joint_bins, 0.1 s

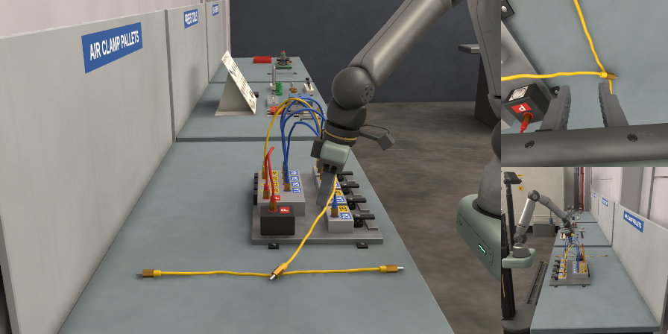R joints -10 15 15 117 -19 40 -128, 479 150 164, 21 -7 -98, 24 97 -1, 32. Torso joints 486. Base. Camera 587 1189 552, 3 -95 -30, -100 -3 -2

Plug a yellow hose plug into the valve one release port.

137 139 135 123 127 120 100 74 128 128 128 128
